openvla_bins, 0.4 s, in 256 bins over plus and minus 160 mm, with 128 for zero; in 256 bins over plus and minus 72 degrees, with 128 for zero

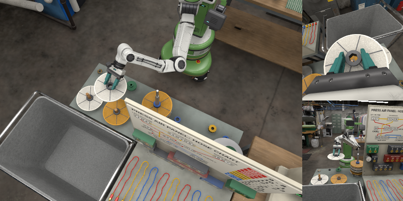R -246 -92 1343, -45 83 34, -82 -53 22, 49. Base. Camera 1548, -1 -37 -93

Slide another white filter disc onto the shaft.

188 124 84 128 128 128 106 128 128 128
